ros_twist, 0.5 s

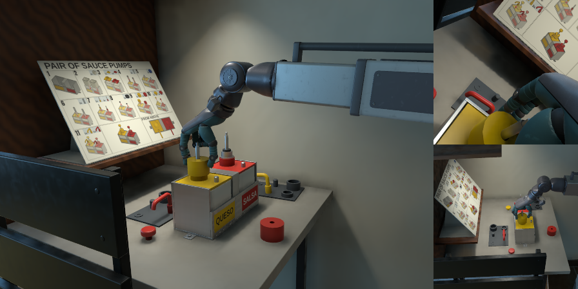R 761 -107 170, 0 0 -100, 99 -13 0, 51, tips 14 12 122, 24 77 123, 7 77 123, -9 31 78, -19 32 70. Base. Camera 385 603 388, 40 -89 -22, -91 -41 -3

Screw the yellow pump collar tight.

twist: {linear: {x: 0.001, y: -0.002, z: 0.000}, angular: {x: 0.02, y: -0.01, z: -1.96}}
gripper: {position: 0.033}
thumb: {thumb_x: 0.004, thumb_y: 0.043, thumb_z: -0.009}
index: {index_x: -0.002, index_y: -0.024, index_z: -0.002}
middle: {middle_x: 0.000, middle_y: -0.023, middle_z: -0.005}
ring: {ring_x: 0.000, ring_y: -0.005, ring_z: -0.013}
little: {little_x: 0.005, little_y: -0.003, little_z: -0.016}
cmd_vel: {linear: {x: 0.000, y: 0.000}, angular: {z: 0.000}}
